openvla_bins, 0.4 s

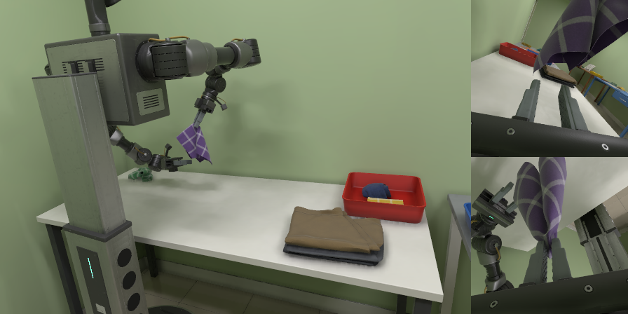R -181 -148 1489, -43 90 -2, 50 22 -84, 9. L -236 26 1589, 84 -2 -54, -53 10 -84, 28. Base. Camera 636, -8 -95 -30

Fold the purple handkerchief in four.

128 128 128 128 128 128 13 128 128 128 128 128 128 64 128 128 128
